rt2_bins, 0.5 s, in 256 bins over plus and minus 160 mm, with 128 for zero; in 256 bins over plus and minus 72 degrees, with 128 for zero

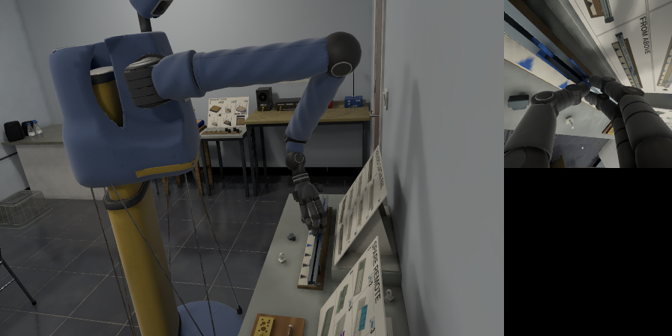R 562 -268 82, 13 -51 -85, 34 -78 53, 0, tips 0 -8 174, 15 10 178, -15 4 176. Base. Camera 287 -1400 798, 6 93 -37, 99 -10 -10

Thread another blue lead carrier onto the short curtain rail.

0 128 128 128 128 128 128 229 128 120 129 128 135 128 128 139 130 128 128 128
